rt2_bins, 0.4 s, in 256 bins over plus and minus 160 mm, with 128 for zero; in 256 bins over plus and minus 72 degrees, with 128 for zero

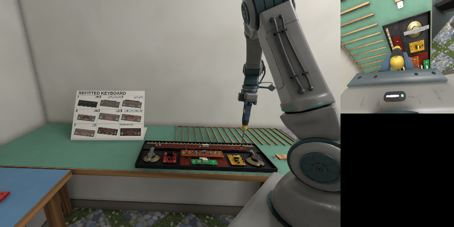R 367 -308 191, 0 0 -100, -58 82 0, 32. Base. Camera 45 465 445, 71 -63 -30, -66 -75 1

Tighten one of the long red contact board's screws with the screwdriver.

0 129 127 128 129 129 39 203 128 128 128
